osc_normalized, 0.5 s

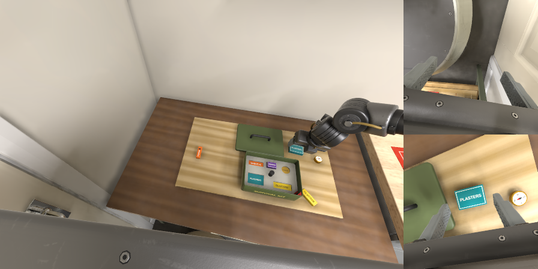R 554 -354 883, 33 -7 -94, -20 -98 0, 74. L 72 274 425, 9 0 -100, 21 98 2, 110. Camera 122 8 1520, 57 7 -82, 12 -99 0

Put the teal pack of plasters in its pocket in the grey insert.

[0.062, -0.007, -0.181, -0.001, 0.001, 0.034, -0.35, 0.000, 0.000, 0.000, 0.000, 0.000, 0.000, -1.00]
